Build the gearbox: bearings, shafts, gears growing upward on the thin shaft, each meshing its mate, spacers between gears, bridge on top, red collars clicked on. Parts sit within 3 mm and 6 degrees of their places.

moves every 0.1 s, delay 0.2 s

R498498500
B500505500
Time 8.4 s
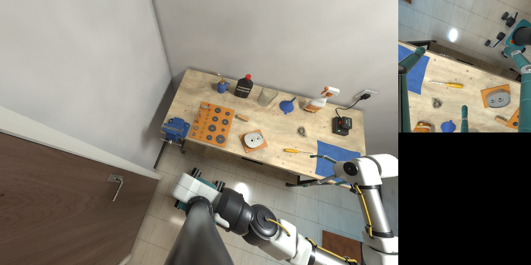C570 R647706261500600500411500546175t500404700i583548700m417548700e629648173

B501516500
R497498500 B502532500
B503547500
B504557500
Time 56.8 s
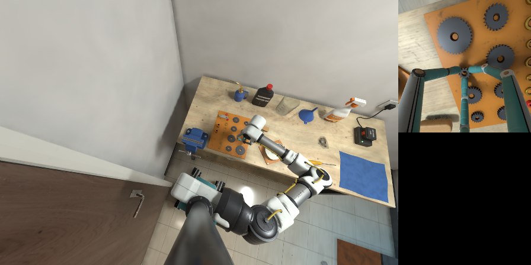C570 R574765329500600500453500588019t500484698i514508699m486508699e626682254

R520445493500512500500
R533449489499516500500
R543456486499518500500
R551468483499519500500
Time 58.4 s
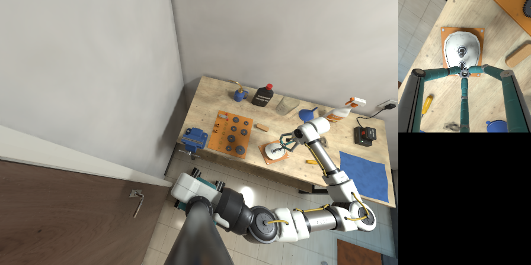C570 R634740311500600500520500598019t500484698i514508699m486508699e638665219

hold
hold
R498502500501507499500e500499498
R499505500501514499500
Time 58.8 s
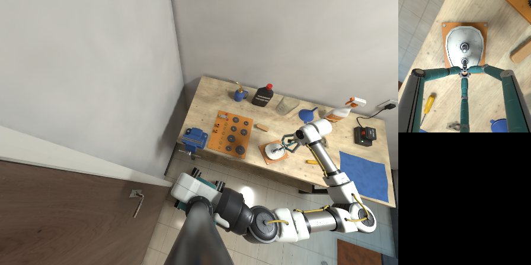C570 R635741311500600500521500598019t500484698i514508699m486508699e638666219

R499509499502519498500
R498511499502519498500
R498512499501513499500
R498514499
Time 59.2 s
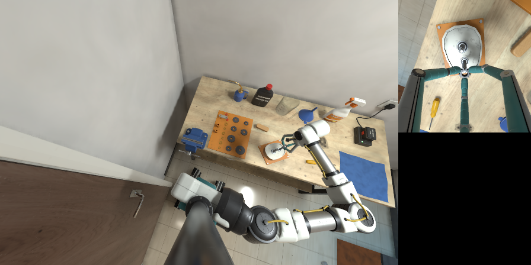C570 R635744311502600501539498592019t500484698i514508699m486508699e638667218

R499519500500502500500
R499525500
R498531500
R498534499t500510497m518490493
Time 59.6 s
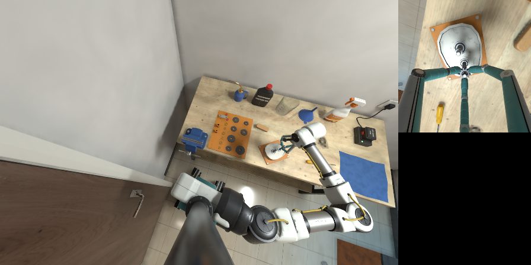C570 R636751311502600501544498590019t500484698i514508699m486508699e638669219

R498529500
R498522499e499506501
R499511499e500501500
R499504499
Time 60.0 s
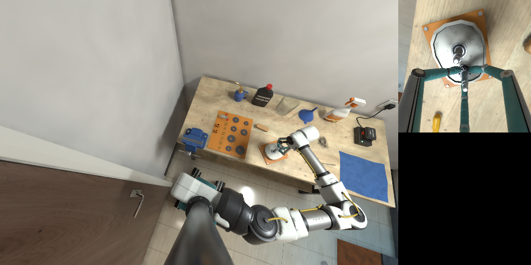C570 R635761311502600501544498590019t500484698i514508699m486508699e637673219

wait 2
R499499500t500508498i487494496m514492495
R499497500t500503500i496498499m505497499
R499489500t500499500i501500500m499500500
R499478500t500499500i501501500m499501500
